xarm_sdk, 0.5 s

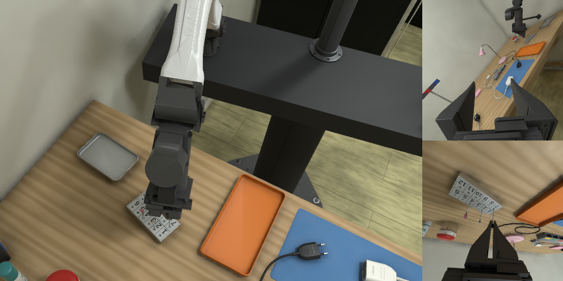R 525 -230 865, 51 9 -86, -17 99 0, 5. L 287 332 1020, 77 -64 -9, -55 -57 -62, 75. Camera 842 -110 1624, -55 -10 -83, -28 96 7
right.set_servo_cartesian([525.4, -229.7, 865.3, 179.9, 31.0, -170.2])
right.set_gripper_position(52)
left.set_servo_cartesian([287.1, 331.8, 1019.7, -98.7, -51.3, -122.9])
left.set_gripper_position(850)

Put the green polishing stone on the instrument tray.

right.set_servo_cartesian([517.5, -239.9, 886.5, 180.7, 30.6, -167.0])
right.set_gripper_position(30)
left.set_servo_cartesian([287.1, 331.9, 1019.7, -98.7, -51.3, -122.9])
